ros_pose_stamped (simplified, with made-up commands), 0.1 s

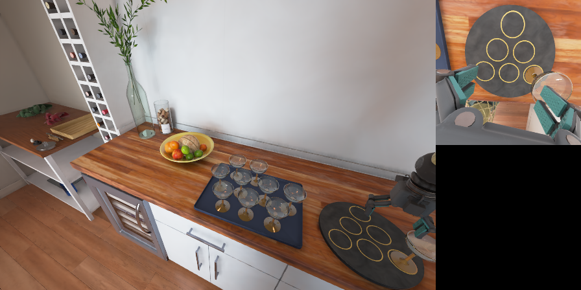R 664 -346 173, 0 0 -100, -22 -98 0, 112. Base. Camera 132 37 695, 75 35 -56, 42 -91 0
pose: {position: {x: 0.6644, y: -0.3457, z: 0.1732}, orientation: {x: 0.994, y: -0.108, z: 0.002, w: 0.001}}
gripper: {position: 0.1120}
base: {forward: 0.0000, left: 0.0000, turn_left: 0.000}

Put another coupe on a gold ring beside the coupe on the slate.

pose: {position: {x: 0.6732, y: -0.2904, z: 0.1729}, orientation: {x: 0.985, y: -0.173, z: 0.000, w: -0.003}}
